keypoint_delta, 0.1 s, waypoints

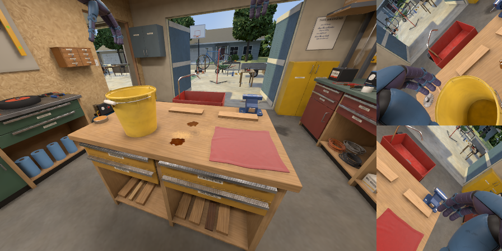R 191 -106 453, 0 100 0, 32 0 95, 116, tips 15 -27 139, 23 111 142, 6 111 142, -11 111 137. L -330 -66 625, 0 100 0, -32 0 -95, 116, tips 15 27 139, 23 -111 142, 6 -111 142, -11 -112 137. Camera 1316, -2 49 87, 100 4 0

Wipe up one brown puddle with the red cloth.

hold
